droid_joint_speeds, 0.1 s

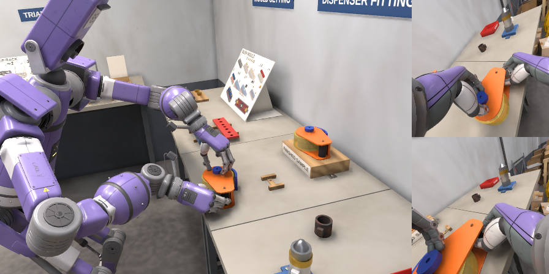R joints 76 50 -75 115 -9 -66 154, 589 -145 824, 66 52 -55, 62 -78 0, 8, tips 15 30 124, 15 62 125, 7 45 62, -10 43 56. L joints 99 17 -71 95 43 -78 47, 570 -56 876, -1 0 -100, -91 41 1, 34, tips 15 -22 125, 24 -71 125, 6 -71 126, -10 -40 65. Torso joints 360. Camera 606 -928 1390, -6 91 -42, 100 3 -8

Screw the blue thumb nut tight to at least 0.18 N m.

[-0.02, 0.00, -0.01, -0.02, -0.02, 0.02, 0.01, 1.00, 0.000, 0.000, 0.000, 0.000, 0.000, 0.000, 0.000, 0.000, 0.000, 0.000, 0.000, 0.000, 0.08, -0.55, -0.16, -0.36, -0.52, -1.16, 1.79, 0.64, 0.000, 0.000, 0.000, 0.000, 0.000, 0.000, 0.000, 0.000, 0.000, 0.000, 0.000, 0.000, 0.007]
